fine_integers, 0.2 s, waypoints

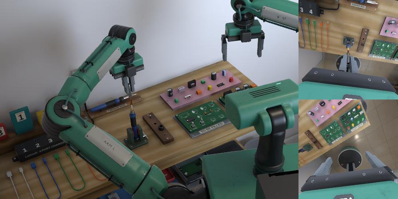R 575 -62 335, 0 0 -100, 0 -100 0, 110. L 572 337 254, -2 -1 -100, 36 -93 0, 10. Base. Camera -838 337 1283, 79 -4 -61, -11 -99 -8
57480,-6178,33461,31410,-11,-11,11000,57199,33730,25359,30852,5694,-398,990,0,0,0

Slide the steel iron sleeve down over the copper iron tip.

57497,-6182,33396,31418,-9,3,11000,57122,33747,24288,30855,5693,-406,731,38,9,1
